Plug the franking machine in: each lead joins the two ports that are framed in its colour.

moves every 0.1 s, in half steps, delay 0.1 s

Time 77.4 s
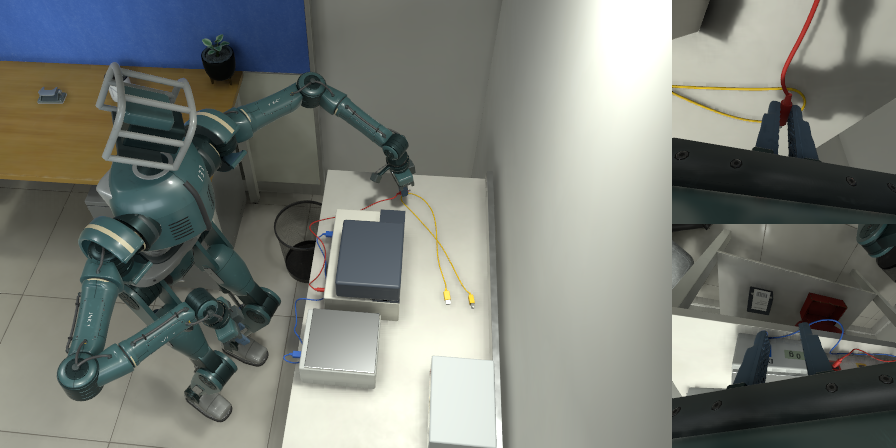C552 R426883463532594513463500593034e350827409 L538902596515599502470503595011e471825631

L410448499492522500500
L408450499492522500500
L410450499492524500500
L410448499492524500500
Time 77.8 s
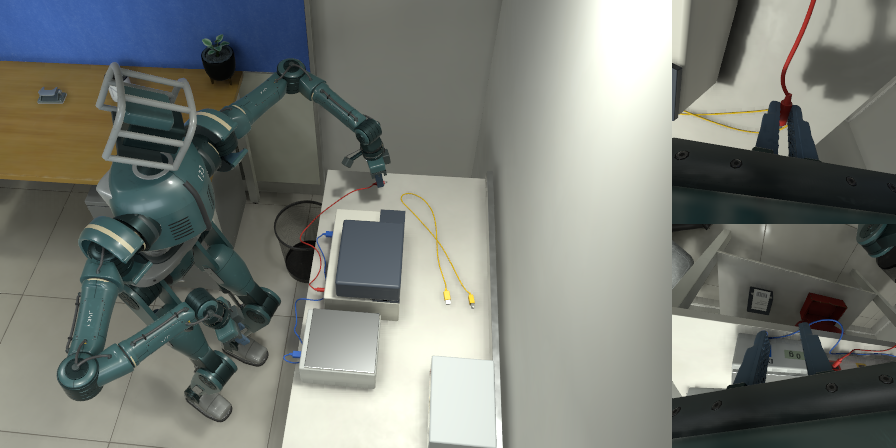C552 R426883463532594513463500593034e350827409 L518890596516599493486509599011e456824647

L411446494492524500500
L413446485492524500500
L420442469492524500500
L428442452492524500500
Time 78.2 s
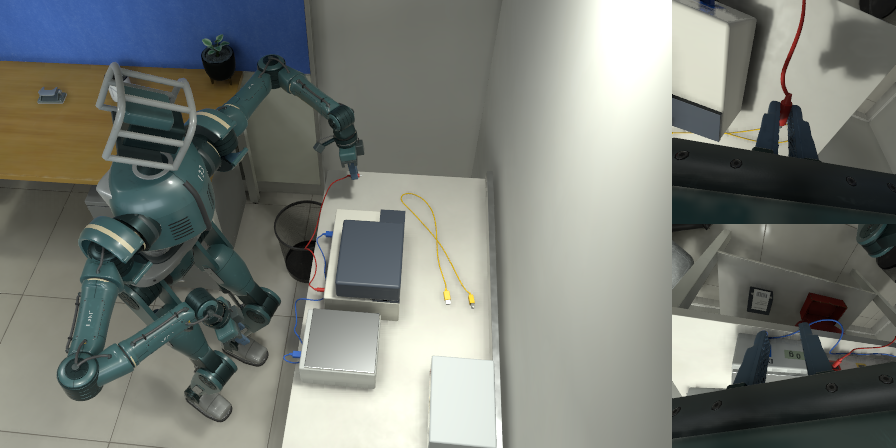C552 R426883463532594513463500593034e350827409 L499878593515598484504515599011e442827656

L438448435492524500500
L445452422492524500500
L449456415489524499500
L451458414489524499500
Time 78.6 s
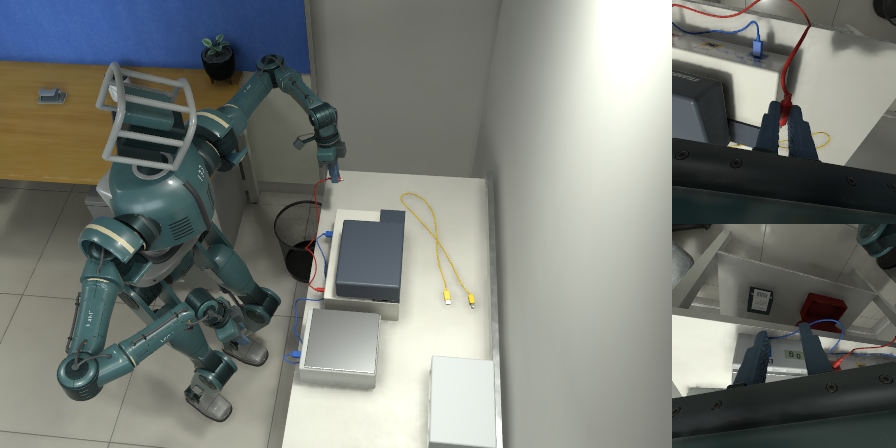C552 R426883463532594513463500593034e350827409 L486867578512596476522521595011e442827656

L449458415491524498500
L451458414492524500500
L454462419492522500500e549468461
L459468430492520500500
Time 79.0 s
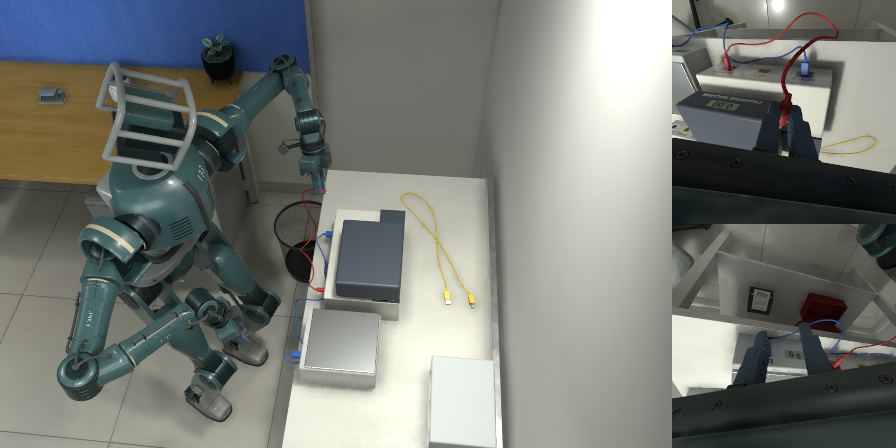C552 R426883463532594513463500593034e350827409 L475858560508595468539526588011e453822650

L469474449494514500500
L481484468496508499500
L491492484
L496498495498502501500
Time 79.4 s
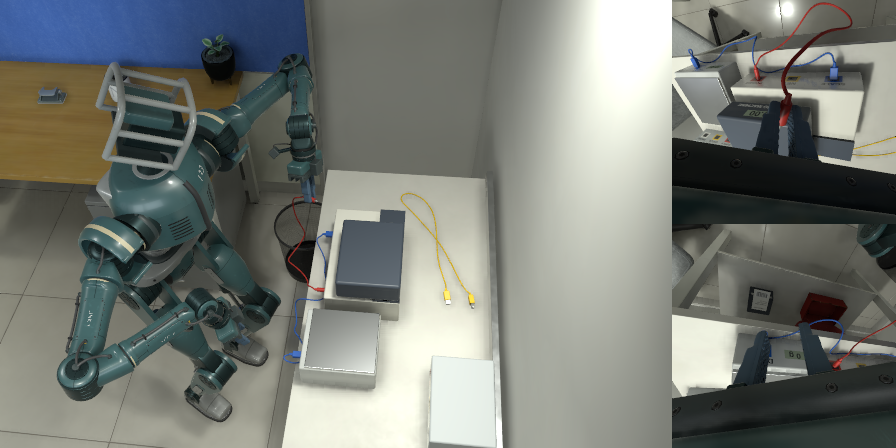C552 R426883463532594513463500593034e350827409 L469853550506593464547529583011e460817643

L500500500
hold
hold
hold
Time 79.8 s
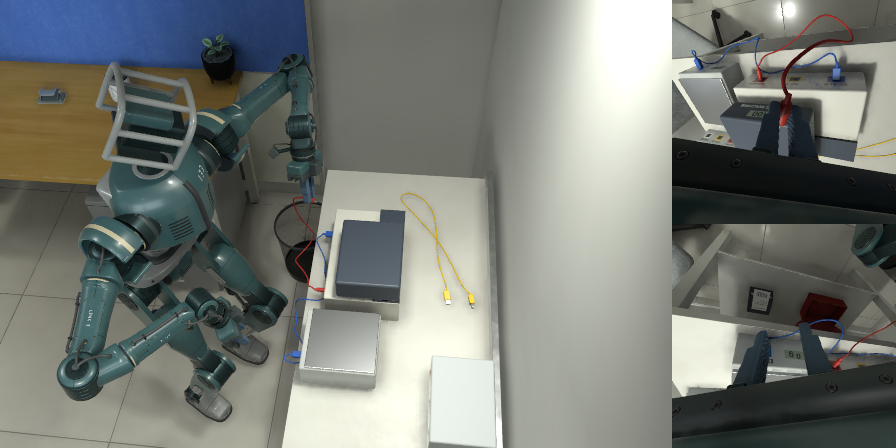C552 R426883463532594513463500593034e350827409 L469853550505593464548530583011e461816643

B502500497
B508498487
B517495471
B526493456
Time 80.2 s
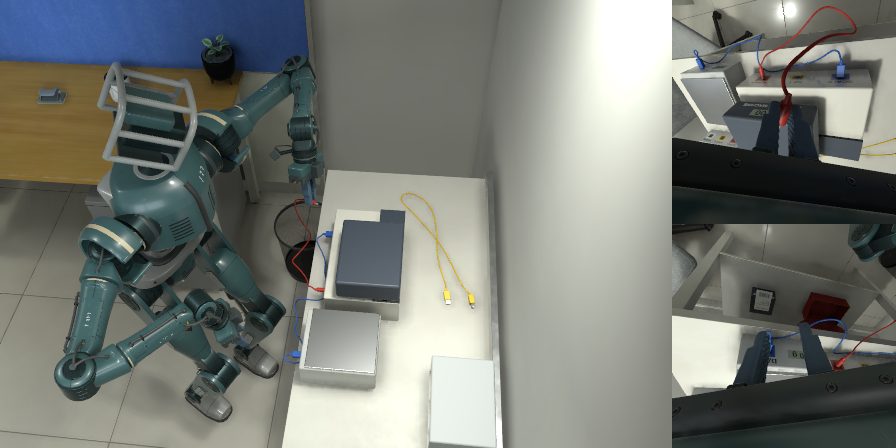C552 R425883460532594512465500594034e349827409 L471853546505593463550530581011e463816641

B533491444
B538489436
B540487432
B540487432
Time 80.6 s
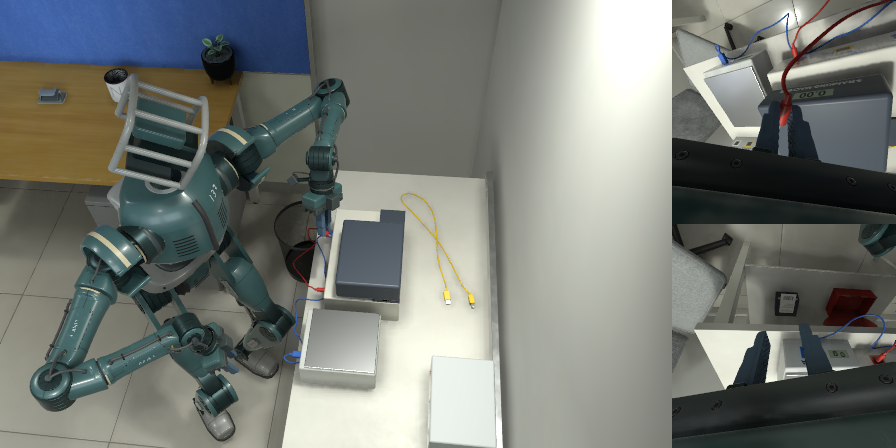C552 R421883440534594506482500598034e337827403 L480853516498593463563530571011e487816614

B538488436
B533490443
B527492454
B519495468
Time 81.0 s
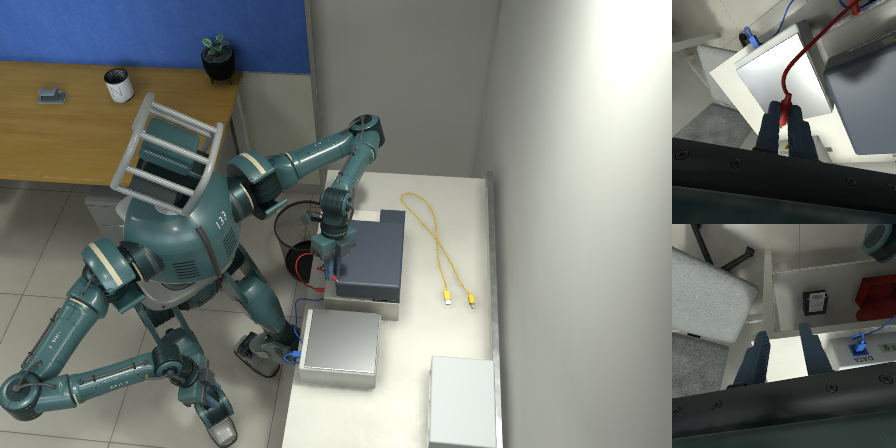C552 R411883419534594500501500600034e322827399 L484853483491593465576529558011e510816576

B509498484
hold
hold
hold
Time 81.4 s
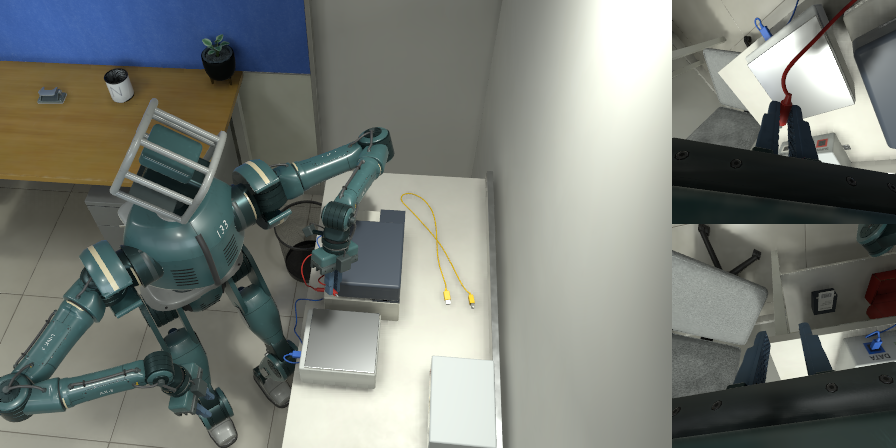C552 R409883415534594498505500600034e317827398 L484853476490593465578530555011e516816563

hold
hold
hold
L517510495502494499500
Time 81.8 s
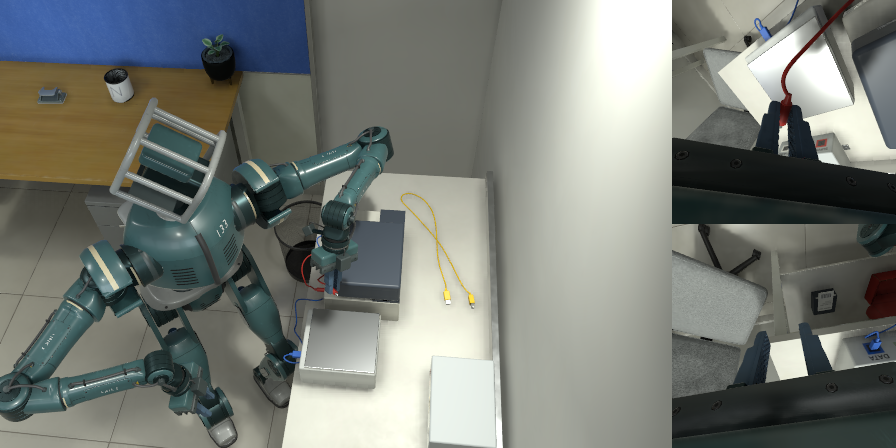C552 R409883415534594498505500600034e317827398 L484853476490593465578530555011e516816564

L538520489506486498500
L562530482510476497500
L576538481512470497500
L581542477511468495500
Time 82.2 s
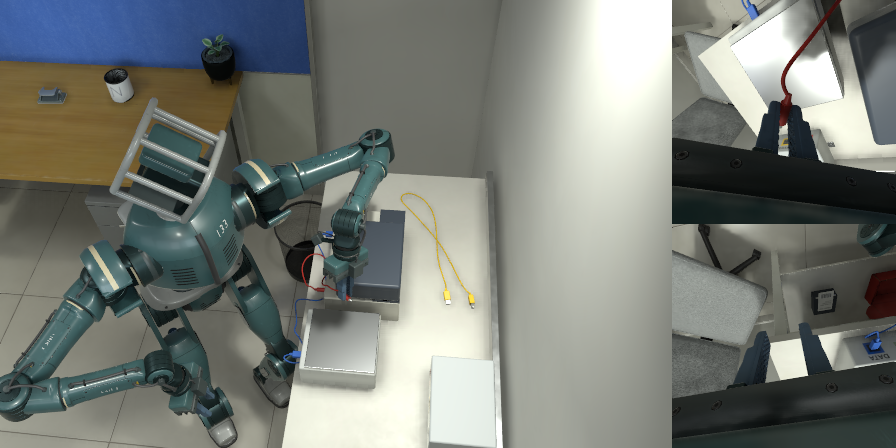C552 R409883415534594498505500600034e317827398 L494858473495595469570526566011e517817562

L580542475511468495500
L579544471511468495500
L577546470511468495500
L574546468511468495500e510494447
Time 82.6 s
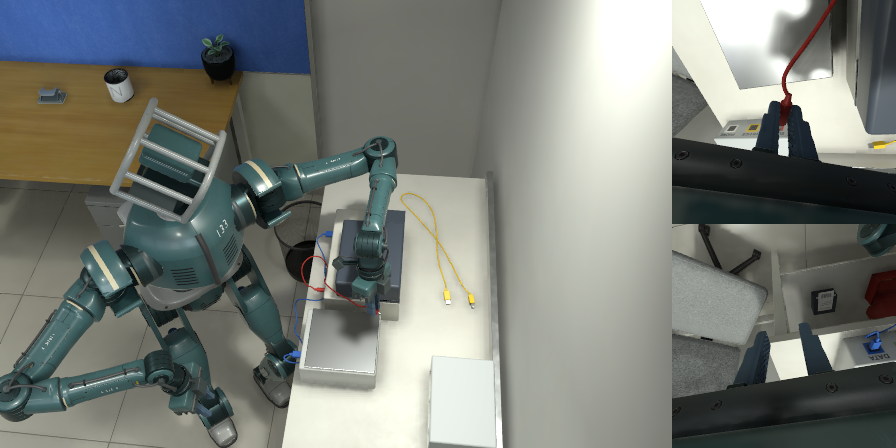C552 R409883415534594498505500600034e317827398 L512868467504597478553517583011e519817555

L574546467511468495500
L571548465511468495500
L567552466512470497500
L562548468511472495500
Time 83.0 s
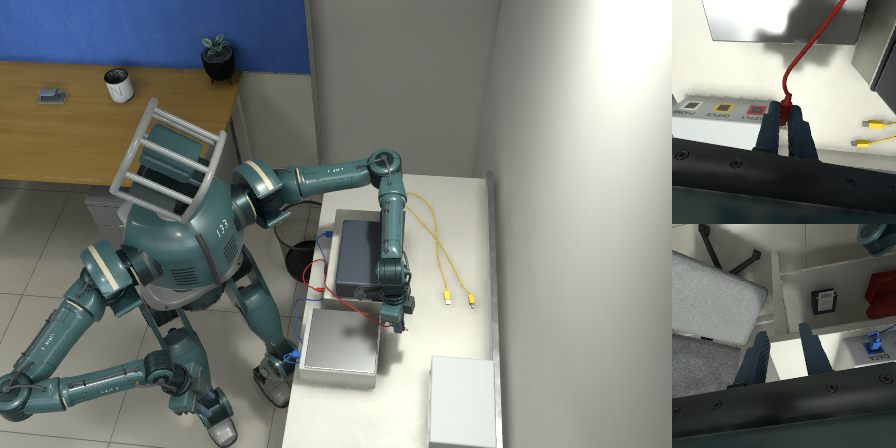C552 R409883415534594498505500600034e317827398 L528879460511599489531507595011e521817542

L551540473509476495500
L536528479505482496500
L523518487503488497500
L511510495
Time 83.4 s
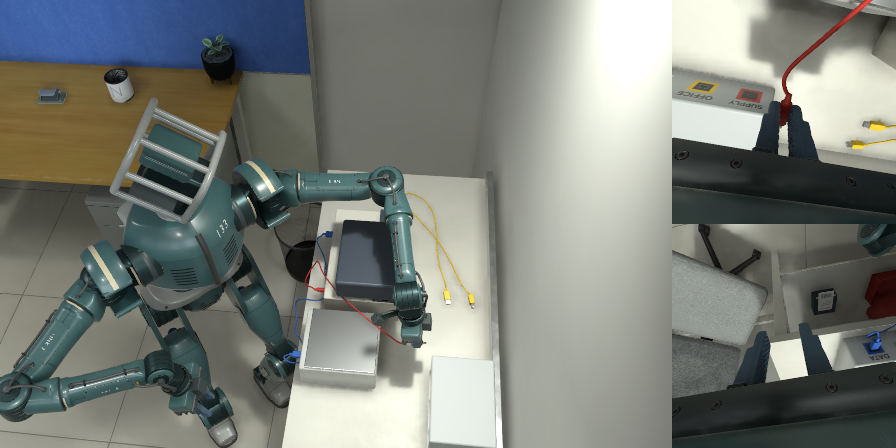C552 R409883415534594498505500600034e317827398 L538887455515599497515501599011e522819530

L504502499500498500500
hold
hold
L495510481e497496482
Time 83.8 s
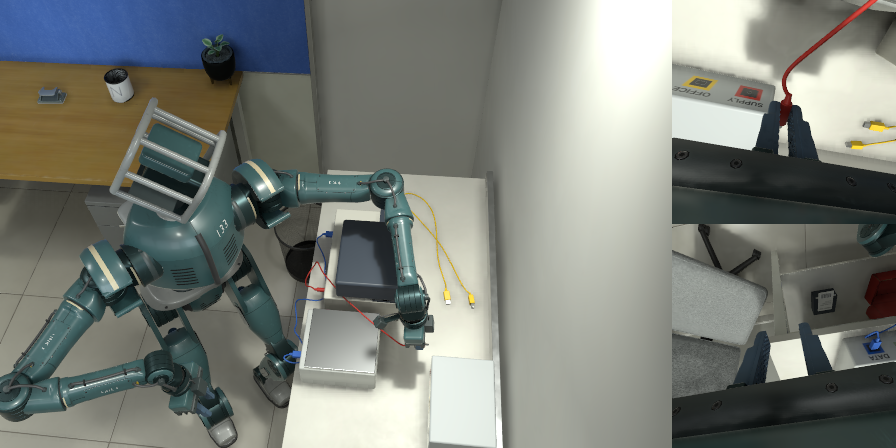C552 R409883415534594498505500600034e317827398 L539887454515599498513500599011e521820528

L493524462499500498500
L494540456
L495556460499498498500
L495564466
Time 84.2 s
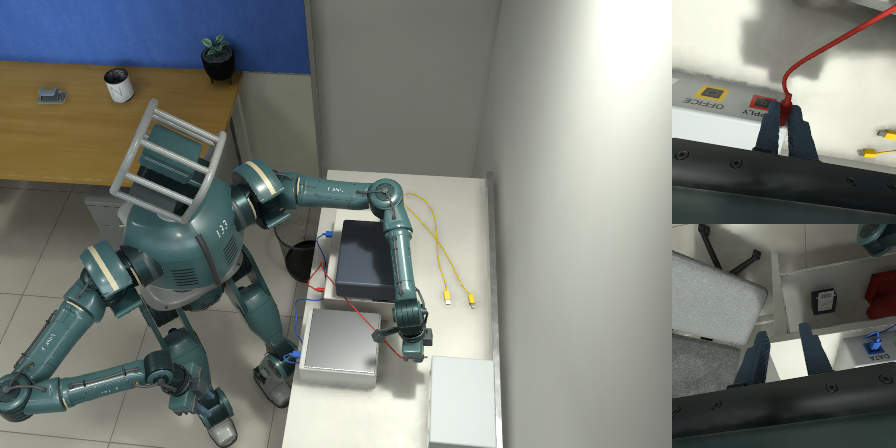C552 R409883415534594498505500600034e317827398 L538894447516599498513500599011e521821521

L496564472
L497546482499500498500
L500526492
L503510497
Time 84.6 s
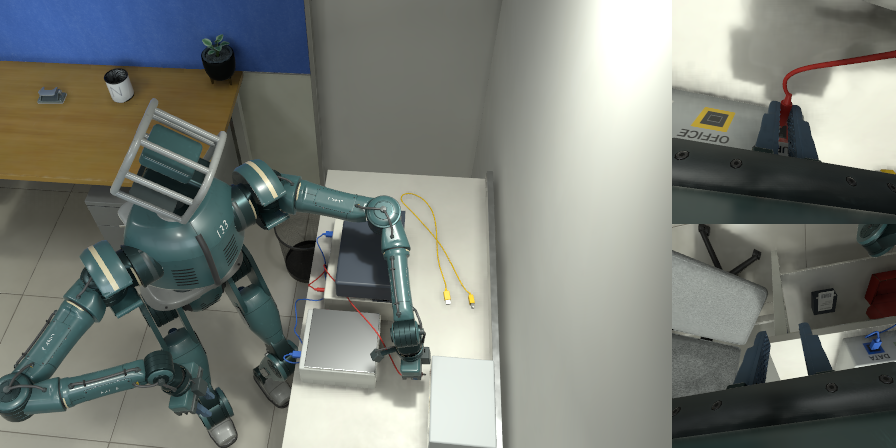C552 R409883415534594498505500600034e317827398 L537905442517599498512500599011e519828513

L508502500
L512500499
L514500498
L516500498
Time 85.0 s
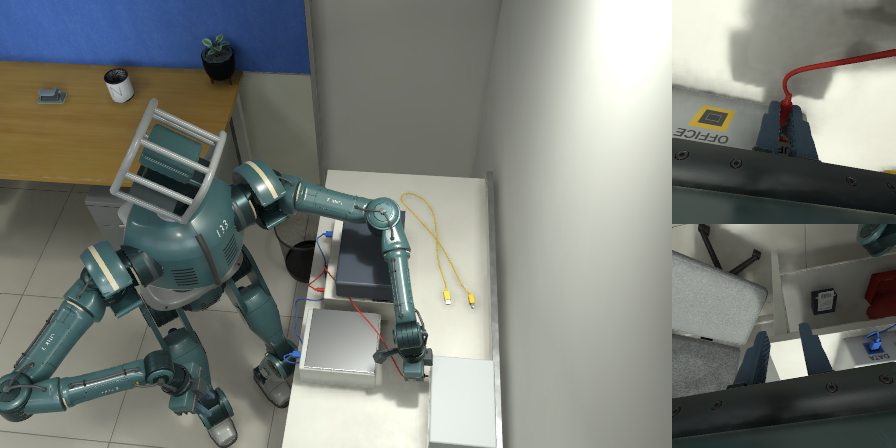C552 R409883415534594498505500600034e317827398 L539906441517599498512500599011e518829513

L520500498
L522500498
L526500497
L526500497e498494494
